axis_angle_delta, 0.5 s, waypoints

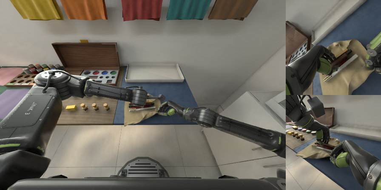R 386 -100 843, -1 68 -73, 95 24 21, 0, tips 16 46 122, 21 58 125, 4 54 124, -12 52 121, -28 55 109. L 456 4 833, 2 1 -100, -100 -1 -2, 19, tips 15 -29 125, 21 -63 125, 3 -63 125, -13 -63 122, -28 -66 109. Base. Head 0 49. Camera 100 -1 1324, 66 0 -75, 0 -100 0

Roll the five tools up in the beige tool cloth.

right position: 0.0 0.0 0.0; thumb: 0.1 0.8 -0.3; index: 0.0 -0.8 -0.3; middle: 0.0 -0.1 -0.1; ring: 0.0 0.0 0.0; little: 0.0 0.0 0.0
left position: -0.4 0.4 2.1; rotation: 0.01 0.02 -1.00 1.7; gripper: 3.1; thumb: 0.0 0.5 0.0; index: 0.0 -0.6 0.0; middle: 0.1 -0.6 0.0; ring: 0.0 -0.7 0.0; little: 0.1 -0.7 0.0
